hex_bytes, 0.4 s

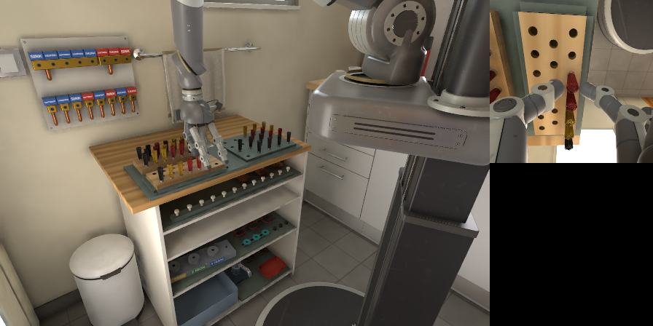R -148 394 851, 3 100 -4, 61 -5 -79, 19, tips 0 -22 176, 30 111 168, 0 21 178, -30 111 168. Base. Camera 485, 0 45 89, 100 -1 0

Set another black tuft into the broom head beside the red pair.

A377726C8805807773D438007DC80180089C78E80081F7FF80089C78E800800800
